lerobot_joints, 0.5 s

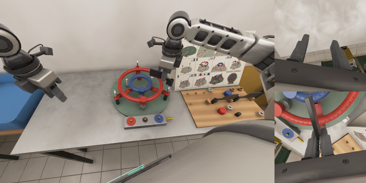R joints 67 63 -63 118 84 -100 9, 382 -268 1014, 0 0 -100, 69 -72 0, 6. L joints 79 42 -74 107 85 -100 22, 429 164 1031, 1 0 -100, -66 -75 0, 45. Torso joints 474. Base. Head -22 52. Camera 110 -28 1340, 58 -23 -78, -37 -93 0
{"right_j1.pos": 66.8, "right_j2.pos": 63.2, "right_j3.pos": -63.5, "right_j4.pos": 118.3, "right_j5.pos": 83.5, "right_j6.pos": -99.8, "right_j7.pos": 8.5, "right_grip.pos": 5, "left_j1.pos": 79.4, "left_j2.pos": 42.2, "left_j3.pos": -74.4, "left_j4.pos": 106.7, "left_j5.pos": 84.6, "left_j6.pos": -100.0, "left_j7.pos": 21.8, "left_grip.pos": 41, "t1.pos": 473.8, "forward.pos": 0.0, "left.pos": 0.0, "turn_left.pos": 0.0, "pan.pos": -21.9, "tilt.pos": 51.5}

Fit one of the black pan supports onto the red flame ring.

{"right_j1.pos": 65.8, "right_j2.pos": 63.4, "right_j3.pos": -63.9, "right_j4.pos": 118.2, "right_j5.pos": 82.5, "right_j6.pos": -98.7, "right_j7.pos": 8.3, "right_grip.pos": 0, "left_j1.pos": 79.4, "left_j2.pos": 42.2, "left_j3.pos": -74.4, "left_j4.pos": 106.7, "left_j5.pos": 84.6, "left_j6.pos": -100.0, "left_j7.pos": 21.8, "left_grip.pos": 41, "t1.pos": 473.9, "forward.pos": 0.0, "left.pos": 0.0, "turn_left.pos": 0.0, "pan.pos": -21.9, "tilt.pos": 51.5}
